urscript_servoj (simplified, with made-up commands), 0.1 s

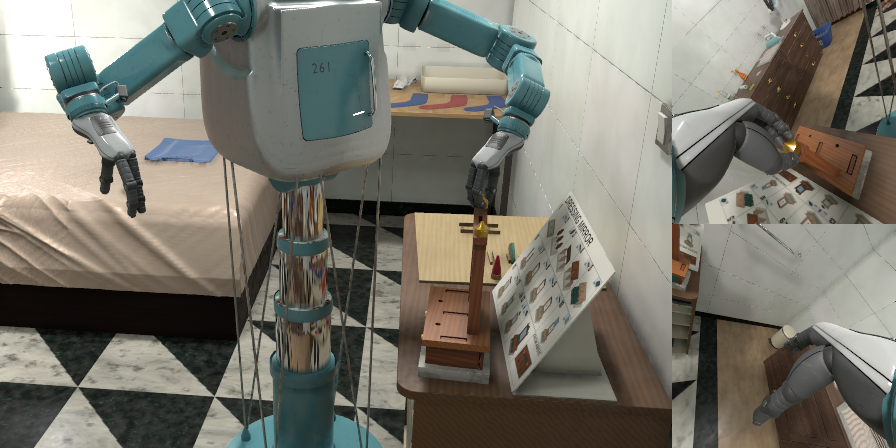R joints -43 33 71 123 76 -84 -22, 189 -541 395, -1 1 -100, 100 -1 -1, 96, tips 15 -12 123, 21 106 124, 4 106 125. L joints 62 43 -80 95 94 -51 -43, 428 118 305, 0 -3 -100, -12 99 -3, 18, tips 15 -30 124, 24 -64 125, 6 -62 124. Torso joints 554. Base. Camera 1310 -1065 832, -69 62 -38, 66 75 1
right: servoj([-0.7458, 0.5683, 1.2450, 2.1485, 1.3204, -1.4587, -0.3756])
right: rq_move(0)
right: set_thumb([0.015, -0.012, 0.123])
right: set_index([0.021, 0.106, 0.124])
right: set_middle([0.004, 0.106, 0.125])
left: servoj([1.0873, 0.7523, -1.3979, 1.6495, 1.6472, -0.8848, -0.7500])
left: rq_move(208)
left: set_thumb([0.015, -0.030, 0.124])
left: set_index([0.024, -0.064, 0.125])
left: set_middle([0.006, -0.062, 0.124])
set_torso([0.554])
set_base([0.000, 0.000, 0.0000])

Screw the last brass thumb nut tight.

left: servoj([1.1016, 0.6575, -1.3637, 1.4780, 1.8171, -1.0960, -1.1438])
left: rq_move(247)
left: set_thumb([0.016, -0.035, 0.123])
left: set_index([0.023, -0.058, 0.124])
left: set_middle([0.006, -0.061, 0.124])
set_base([0.000, 0.000, -0.0001])
